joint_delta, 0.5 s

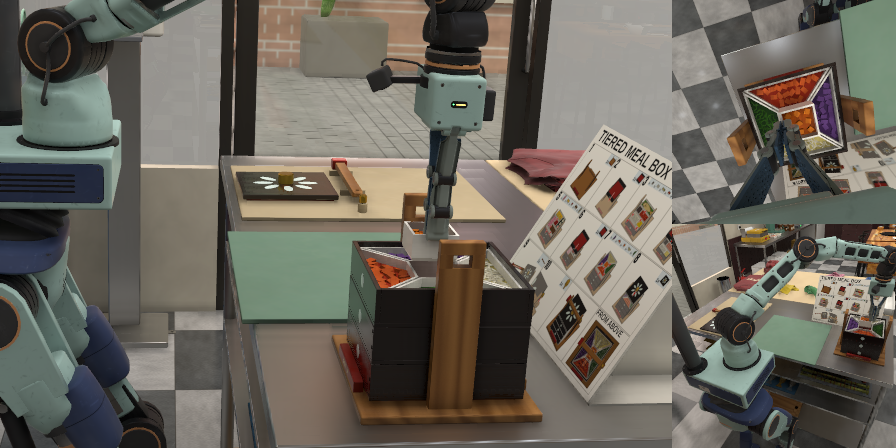R joints 24 56 -44 56 35 80 -60, 498 -437 212, -2 1 -100, -1 100 1, 2. Torso joints 378. Base. Camera 193 -1682 578, 14 95 -28, 99 -13 5

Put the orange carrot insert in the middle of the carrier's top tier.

R510515505467505506514498 B500500500
